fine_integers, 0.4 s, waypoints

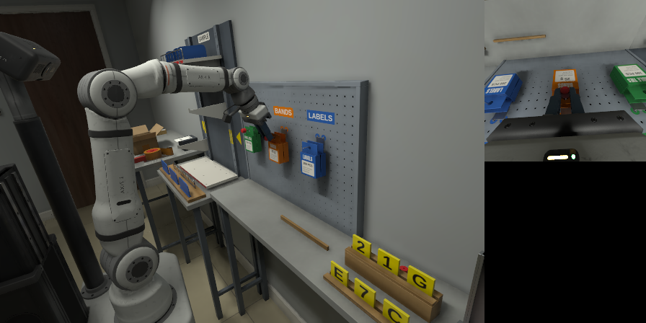R 560 176 292, 43 6 -90, -13 99 0, 17. Base. Camera 170 -624 543, 32 88 -35, 92 -38 -13
56030,17631,29155,-1810,26871,375,1658,0,0,0

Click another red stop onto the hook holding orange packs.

56896,17741,29075,-1792,26859,501,0,45,0,0
